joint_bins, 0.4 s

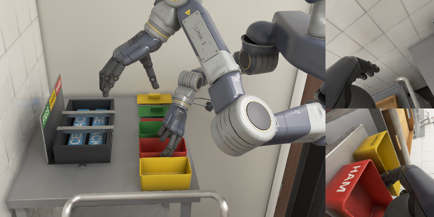R joints 81 60 -101 126 62 -53 -48, 405 -152 62, 51 -7 -86, 14 99 0, 94, tips 15 -9 124, 24 104 125, 6 95 125, -10 40 66, -21 39 59. L joints 14 107 -54 75 63 -110 51, 535 49 389, 0 0 -100, -100 0 0, 96, tips 15 12 123, 21 -106 124, 4 -106 125, -13 -107 122, -28 -104 102. Torso joints 574. Base. Camera 622 802 754, -19 -85 -49, -98 20 2

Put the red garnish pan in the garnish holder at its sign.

128 128 128 128 128 128 128 194 128 142 130 127 121 131 128 124 128 128 128 125 128 128 126 128 128 128 128 128 128 128 255 128 128 128 128 128 128 128 128 128 128 128 128 128 128 128 128 128 128 128
